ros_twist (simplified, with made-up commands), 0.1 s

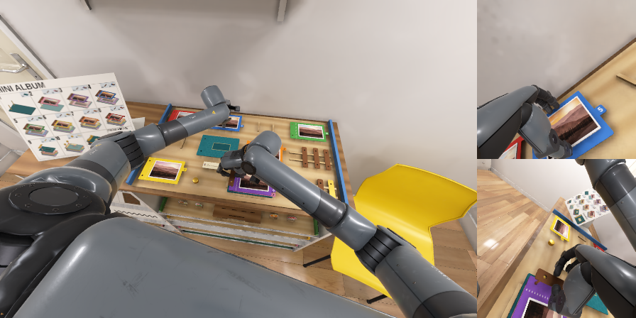R 415 148 57, 1 -2 -100, 0 100 -2, 6, tips 17 29 108, 25 59 109, 6 45 64, -14 42 57. L 705 286 39, 0 1 -100, -98 -19 0, 68, tips 17 -5 124, 27 -88 125, 6 -89 125, -16 -89 121. Base. Head 19 56. Camera 118 23 645, 53 18 -83, 32 -95 0

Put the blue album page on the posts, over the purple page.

right_twist: {linear: {x: 0.000, y: 0.000, z: -0.040}, angular: {x: 0.00, y: 0.00, z: 0.00}}
right_gripper: {position: 0.000}
right_thumb: {thumb_x: 0.000, thumb_y: 0.000, thumb_z: 0.000}
right_index: {index_x: 0.000, index_y: 0.000, index_z: 0.000}
right_middle: {middle_x: 0.000, middle_y: 0.000, middle_z: 0.000}
right_ring: {ring_x: 0.000, ring_y: 0.000, ring_z: 0.000}
left_twist: {linear: {x: -0.001, y: -0.002, z: -0.019}, angular: {x: 0.00, y: 0.00, z: 0.00}}
left_gripper: {position: 0.068}
left_thumb: {thumb_x: 0.000, thumb_y: 0.000, thumb_z: 0.000}
left_index: {index_x: 0.000, index_y: 0.000, index_z: 0.000}
left_middle: {middle_x: 0.000, middle_y: 0.000, middle_z: 0.000}
left_ring: {ring_x: 0.000, ring_y: 0.000, ring_z: 0.000}
cmd_vel: {linear: {x: 0.000, y: 0.000}, angular: {z: 0.00}}
head: {pan: 0.00, tilt: 0.00}
